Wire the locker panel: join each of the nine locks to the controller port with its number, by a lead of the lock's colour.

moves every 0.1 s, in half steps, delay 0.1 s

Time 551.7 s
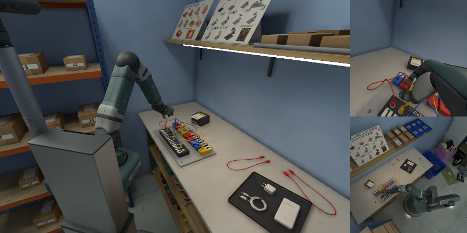C527 R480639537478586545583492556012t515528624i515565625m506544575e447527447

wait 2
E496502
E476509
E445520
E414532
E395539
E395539
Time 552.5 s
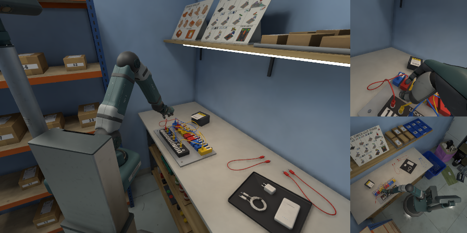C527 R480639537478586545583492556012t515528624i515565625m506544575e447527447

E414531
E447519
hold
hold
hold
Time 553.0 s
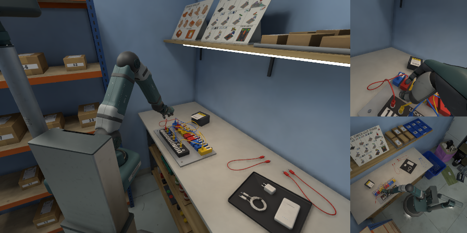C527 R480639537478586545583492556012t515528624i515565625m506544575e447527447

hold
hold
hold
R500488500t500497500i500503500
R500472500
R499446498i500503500
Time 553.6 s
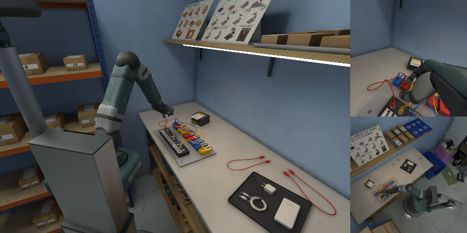C527 R480637537478586545583492556014t515527624i515567625m506544575e447526446

R502422499
R502404499
R500396500
R498400501
R498412501
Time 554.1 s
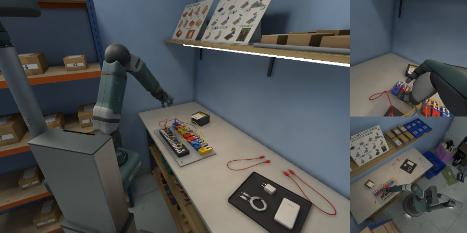C527 R480616537478586545583492556016t515525624i516569625m506544575e441518433

R500438500
R500462500
R501482502
hold
R500500500
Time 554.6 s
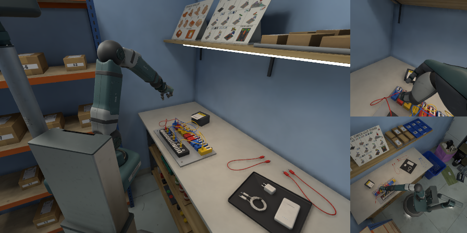C527 R480601537478587545583492556016t515525624i516569625m506544575e437515426

hold
hold
R500508500e500508500
R500522500e500522500
R500534500e500536500
R500546500e501542502
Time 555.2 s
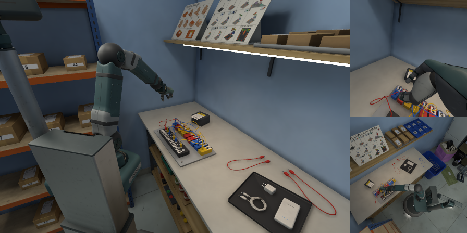C527 R480605537478587545583492556016t515525624i516569625m506544575e437517426

R500552500e502544506
R501546502e503542503
R500542500e501542502
R500540500e500542500
R500542500e500542500
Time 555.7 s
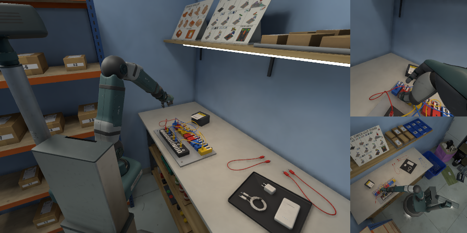C527 R480617537478586545583492556016t515525624i516569625m506544575e438528427

R502542499e500542500
R502540499e499540498
R500538500e500540500
R500536500e499540498
R500528500e498538494
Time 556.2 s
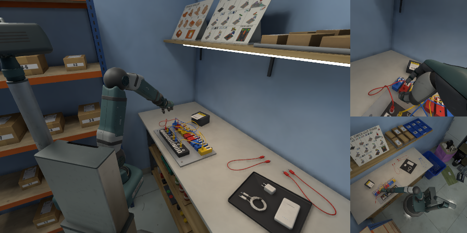C527 R480629537478587545583492556016t515525624i516569625m506544575e438540427

Re498522494
hold
hold
hold
R500502500
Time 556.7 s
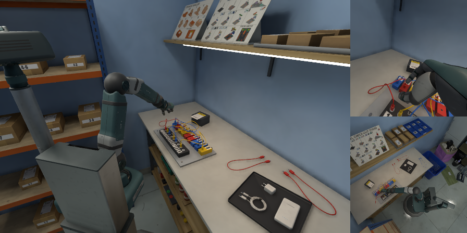C527 R480631537478586545583492556016t515525624i516569625m506544575e437545426

hold
B498500494
B495500481
R502500499 B491500465
R503500497501502502500 B487501452
B483501441
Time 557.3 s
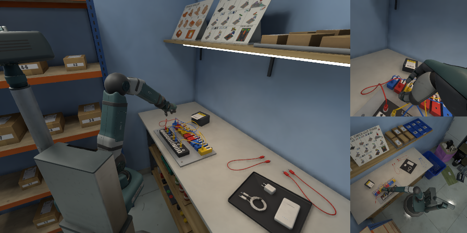C527 R487631532481587546585492551016t515525624i516569625m506544575e439545423

R501498499500500500500 B481501434
B481501430
B481501429
R500502500 B481501431
B482501438
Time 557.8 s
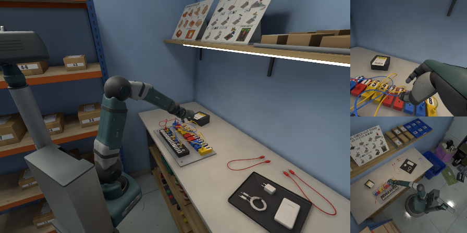C527 R518631502493586550596492528016t515525624i516569625m506544575e444545409

B485501448
B489501461
B494500475
R499500502 B498500490
B499500495
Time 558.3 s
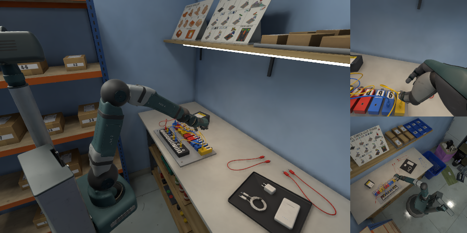C527 R534631476502586550599492511016t515525624i516569625m506544575e445545398

B500500491
B500500482
B500500474
B500500466
R501500498 B500500459
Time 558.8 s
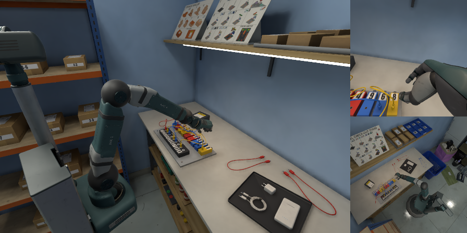C527 R539631470504586550600492505016t515525624i516569625m506544575e446545396

B500500453
B500500447
B500500441
B500500436
R500500498 B500500431
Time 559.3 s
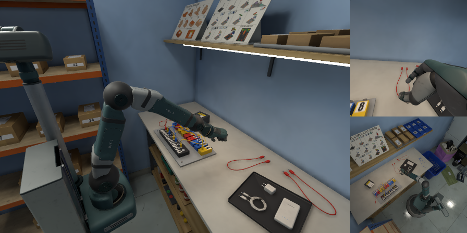C527 R556631444513586549599492487016t515525624i516569625m506544575e451545389

B500500427
B500500424
B500500421
B500500419
B500500417
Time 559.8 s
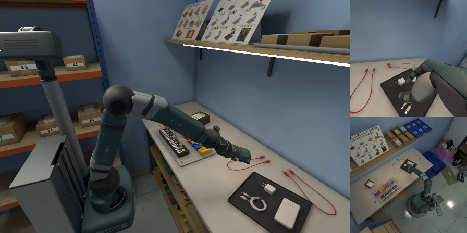C527 R570631406525586544592492463016t515525624i516569625m506544575e454545378

B500500417
B500500417
B500500418
R501500497 B500500420
B500500422
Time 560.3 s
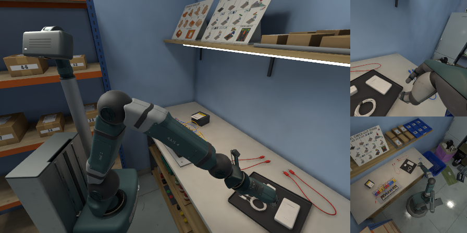C527 R573631356537586534576492436016t515525624i516569625m506544575e455545364

B500500424
B500500428
B500500432
R498500501 B500500437
B500500443
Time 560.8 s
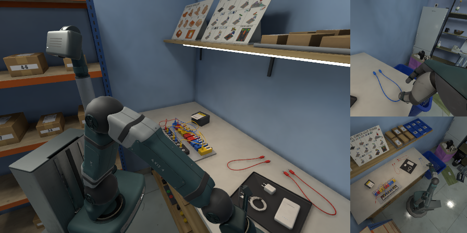C527 R561631306546586520552492415016t515525624i516569625m506544575e452545353

B500500449
B500500455
B500500461
R500500500 B500500468
B500500476
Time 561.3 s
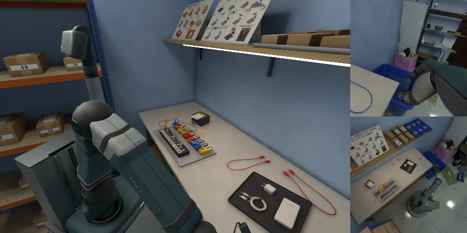C527 R548631282549586512537492407016t515525624i516569625m506544575e448545346

R502500501 B500500483
B500500491
B502500500
B508500513
B517500529
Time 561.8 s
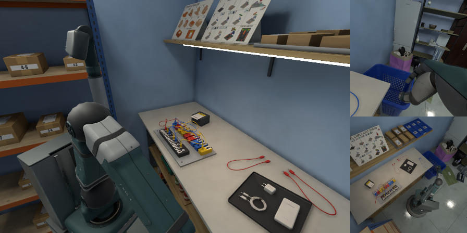C527 R542631273550586509531492405016t515525624i516569625m506544575e447545344

R504502501 B526501544
B534502556
R503500502 B539502564
B542503569
B543503571
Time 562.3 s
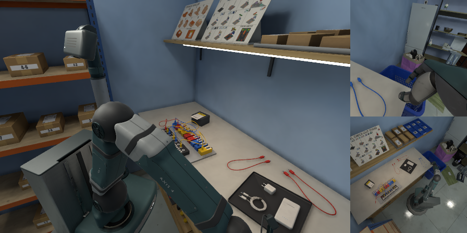C527 R566631287548586516544492411016t515525624i516569625m506544575e464545343

B542503568
B539502561
B533502552
B525501541
R497498499 B516501527
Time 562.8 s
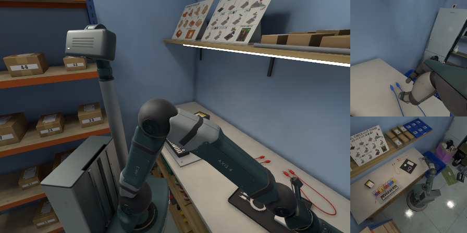C527 R605631322542586529567492426016t515525624i516569625m506544575e489545348

B508501512
R498498497
hold
R498500501
hold
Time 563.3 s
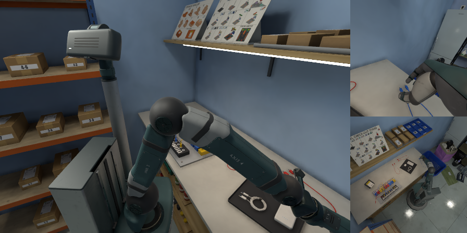C527 R611631329540586530570492429016t515525624i516569625m506544575e494545350

hold
hold
B500500500 E503499
E516498
E537495
E561491
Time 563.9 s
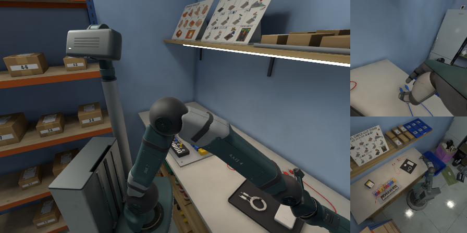C527 R611631329540586530570492429016t515525624i516569625m506544575e494545350

E586488
E610484
E631481
E648479
E662477
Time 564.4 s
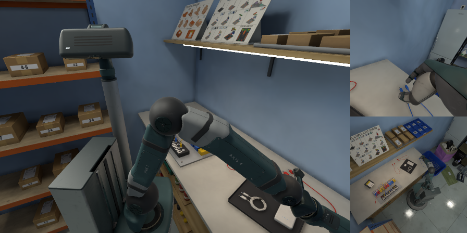C527 R611631329540586530570492429016t515525624i516569625m506544575e494545350

E672475
E678474
E679474
E676475
E668476
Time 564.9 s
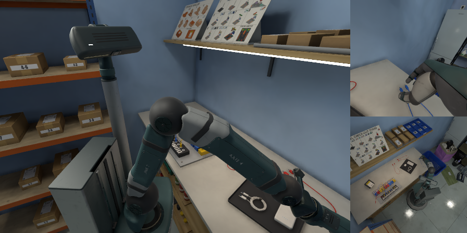C527 R611631329540586530570492429016t515525624i516569625m506544575e494545350

E656478
E641480
E622483
E600486
E575489
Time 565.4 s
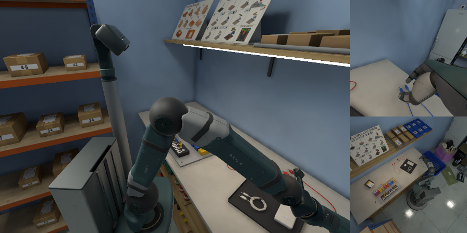C527 R611631329540586530570492429016t515525624i516569625m506544575e494545350

E548493
hold
hold
hold
hold
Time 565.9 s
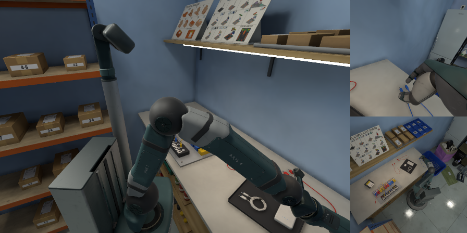C527 R611631329540586530570492429016t515525624i516569625m506544575e494545350

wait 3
R501500507497496501500
R503500517496492500500
R505500531491486500500
R507498546488480501500
R509498558486476502500
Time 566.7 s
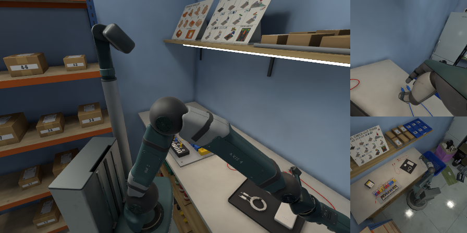C527 R611631333538588529574490434016t515525624i516569625m506544575e494545350

R511498568481472502500
R512500571481470502500
R511500572482470500500
R510500574480470499500
R510500574480470499500
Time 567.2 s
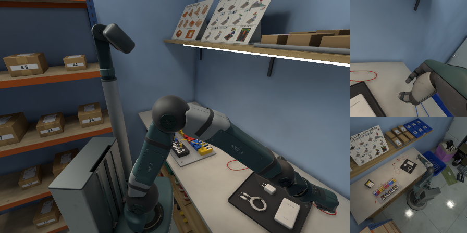C527 R614631350530592523589482458016t515525624i516569625m506544575e495545354

R510500574481470497500
R510498574481470497500
R510498574481470497500
R510500574481470497500
R510500574481472497500
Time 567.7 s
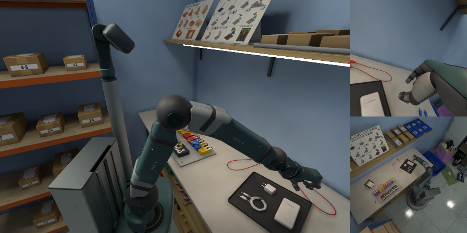C527 R616631367527595514596475486016t515525624i516569625m506544575e498546358

R508500575482472496500
R508500575482470496500
R508500575480470495500
R509500576481472493500
R509500576483472494500
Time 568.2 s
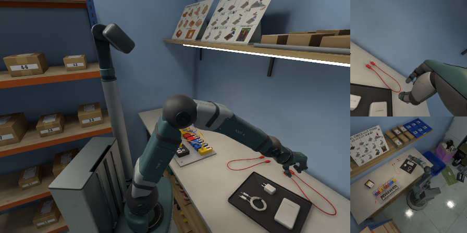C527 R619631388528596503594472521016t515525624i516569625m506544575e501548363

R509500578481472493500
R507500577481470493500
R507500577481472493500
R507500577482472491500
R507502577480472490500
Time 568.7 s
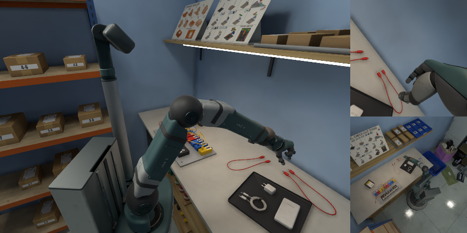C527 R622631408534594494582473550016t515525624i516569625m506544575e506551369

R509500578480472490500
R509500578481472488500
R506500579481472488500
R506500579481472488500
R506502579481472488500
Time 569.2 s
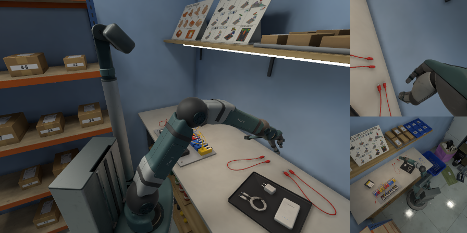C527 R625631426545589488565477572016t515525624i516569625m506544575e511555377

R508502580482474487500
R508502580482474487500
R506504579482474487500
R506508579483474485500
R505522572483476485500
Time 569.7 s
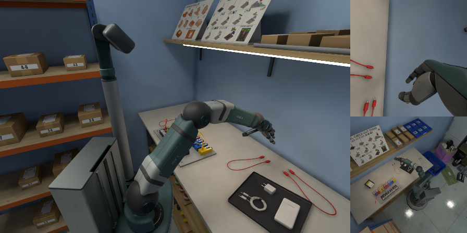C527 R628631449559579485540487591016t515525624i516569625m506544575e516563386

R505540563485478486500
R504556546486482488500
R501566534489486490500
R500568522493490492500
R499566515495492493500
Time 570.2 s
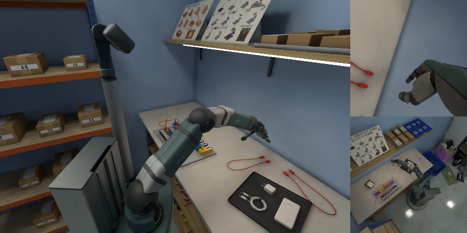C527 R630643464570570487521498598016t515525624i516569625m506544575e522573395

R499566511494494495500
R499566511494494495500
R499566511494494495500
R500562509494494495500
R499546506495496496500
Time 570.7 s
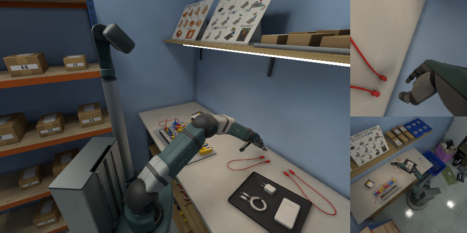C527 R630659467575565488515502599016t515525624i516569625m506544575e526582399

R500530504
R499514502
hold
R498500499500500500500
hold
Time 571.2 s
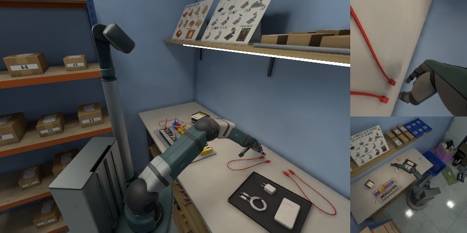C527 R630669468576563488512504599016t515525624i516569625m506544575e528586401

R500498500
R500490500
R500484500
R500488500
R500496500498498499500
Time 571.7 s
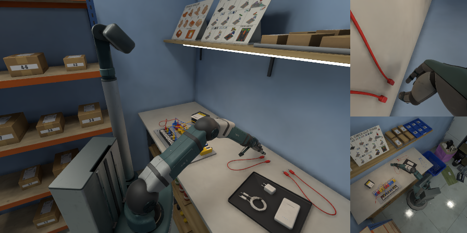C527 R630667468576563488512504599016t515525624i516569625m506544575e527585401

R500508500
R498516499
hold
hold
R500500500
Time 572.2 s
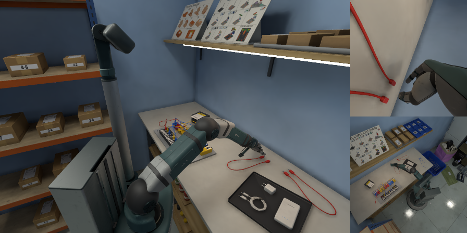C527 R630669468577563488511505599016t515525624i516569625m506544575e528586401

hold
R500498500
R500490500
R500484500
R503488499503500499500
R503498499
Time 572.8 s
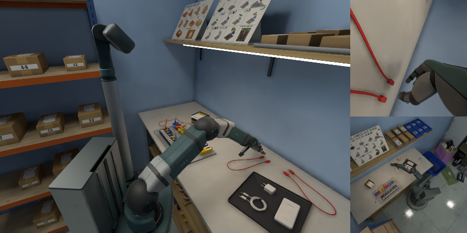C527 R630667468577563488511505599016t515525624i516569625m506544575e527585401

R502510501
R500514500500500500500
R500510500
hold
hold
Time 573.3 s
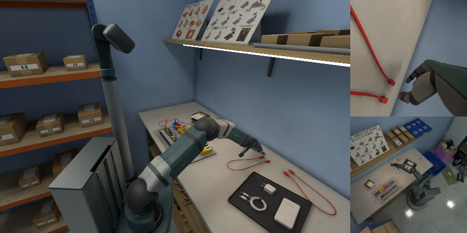C527 R630669469577563488512504599016t515525624i516569625m506544575e528586401

R498510499
R498522499
R498534499
R498540499499500502500
R498536499
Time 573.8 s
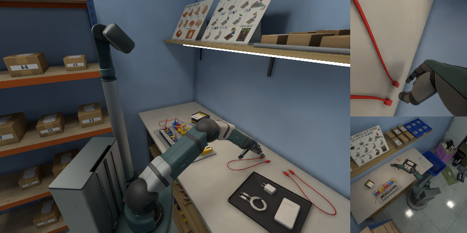C527 R630672469577563488512504599016t515525624i516569625m506544575e529588402

R499526497
R500512500
hold
R500500500
hold
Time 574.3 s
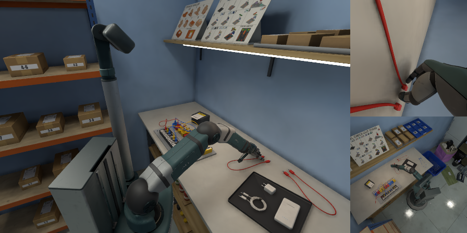C527 R630679468577563488512505599016t515525624i515568625m506544575e530592403

Rt500506500i499497500
hold
Ri500496500
Rt500505500i500496500
Rt500504500i500496500
Rt500504500i500496500
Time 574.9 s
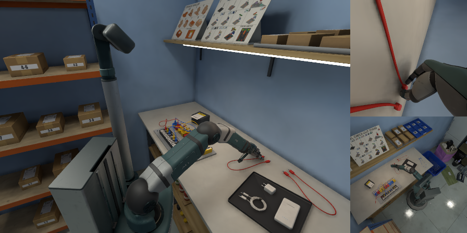C527 R630679468576563488512505599007t515532624i515564625m506544574e530592403

Rt500504500i500496500
Rt500505500i501495500
Rt500503499i500497499
Rt501509497i502491497m500500497
Rt501514494i502486494
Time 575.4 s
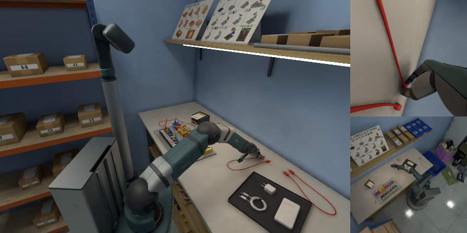C527 R630679468577563488512505599002t515535625i515561626m506544574e530592403

Rt501514495m500500497
Rt501514495i502486495m500500497
Rm500500497
Rm500500497
Rm500500497
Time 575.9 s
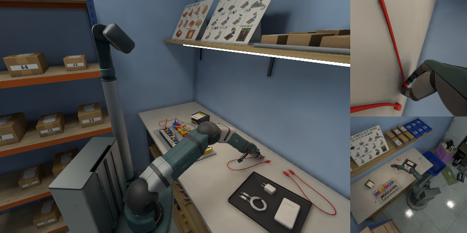C527 R630679468576563488512505599000t515537624i516560625m506544570e530592403

hold
R500498500m500500497
R500490500
R498478499502500501500m500500497
R490460502503502504500
R480440504505504507500
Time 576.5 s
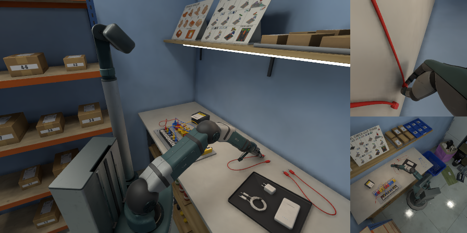C527 R629676468576564488512504599000t515537624i516560625m506544565e529590402

R465424507510506512500m500501498
R452416512514510516500
R444410515517512520500
R442408514516512521500
R442408514515512523500
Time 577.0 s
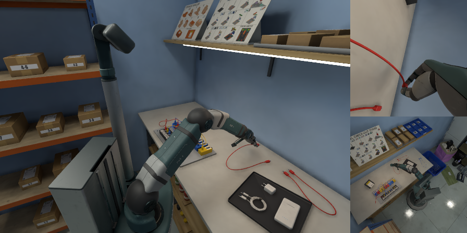C527 R617654471566575491520494598001t515537624i516560625m507545562e520574399

R441410516515512523500
R441412516514512520500
R437414516514512520500
R428424516515512523500
R418434518515512523500
